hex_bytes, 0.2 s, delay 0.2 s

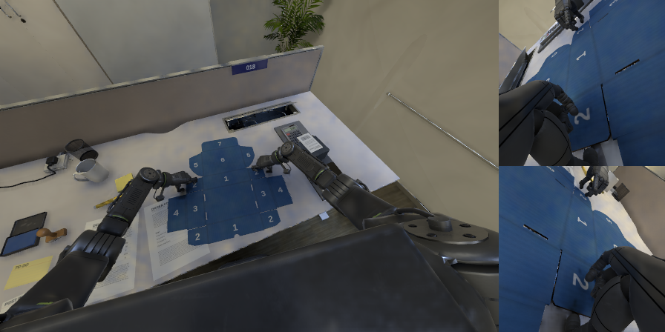R 60 713 438, -11 99 1, -99 -11 8, 28, tips 13 11 91, 13 68 91, 5 37 62, -8 34 56, -17 33 50. L -285 714 354, 9 99 5, -85 11 -52, 28, tips 13 -11 90, 13 -68 91, 5 -36 62, -8 -34 55, -18 -33 50. Base. Camera 1458, 0 83 55, 100 0 0

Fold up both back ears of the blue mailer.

8077FF803800800800A3E800800800800800800800800800800800800800800800804804803800800800A78800800800800800800800800800800800800800800800800800800
